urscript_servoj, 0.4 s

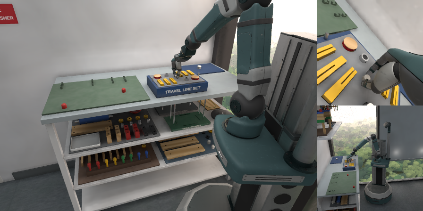R joints 64 5 123 14 -2, 285 -433 76, -1 -3 -100, 46 -89 2, 3, tips 15 34 124, 16 61 125, 7 45 63. Torso joints 472. Base. Camera 359 610 460, 2 -87 -49, -100 -3 1
servoj([1.1206, 0.0874, 2.1422, 0.2431, -0.0332])
rq_move(246)
set_thumb([0.015, 0.034, 0.124])
set_index([0.016, 0.061, 0.125])
set_middle([0.007, 0.045, 0.063])
set_torso([0.472])
set_base([0.000, 0.000, 0.0000])

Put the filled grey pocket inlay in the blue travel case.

servoj([1.1228, 0.1137, 2.1660, 0.1929, -0.0348])
rq_move(255)
set_thumb([0.018, 0.059, 0.114])
set_index([0.020, 0.038, 0.115])
set_middle([0.007, 0.045, 0.062])
